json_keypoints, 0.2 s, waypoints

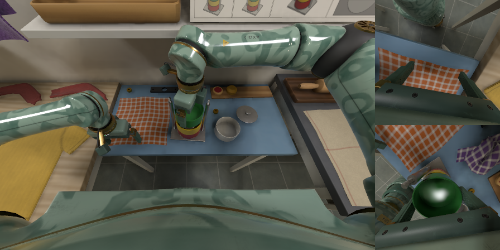R 412 -9 144, 0 0 -100, 92 -40 0, 101. L 345 249 45, -1 0 -100, -5 100 0, 110. Base. Camera 161 0 505, 48 0 -88, -1 -100 0
{"right": {"points": [411.6, -9.0, 264.5, 356.5, 15.1, 144.3, 467.4, -32.8, 144.6]}, "left": {"points": [346.1, 248.6, 165.5, 342.3, 313.7, 45.6, 348.7, 183.9, 45.4]}, "base": [0.0, 0.0, 0.000]}

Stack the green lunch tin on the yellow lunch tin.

{"right": {"points": [410.8, -8.9, 258.0, 357.7, 14.4, 137.8, 465.0, -31.9, 138.2]}, "left": {"points": [345.9, 248.5, 165.6, 342.1, 313.6, 45.7, 348.5, 183.7, 45.5]}, "base": [0.2, 0.0, 0.001]}
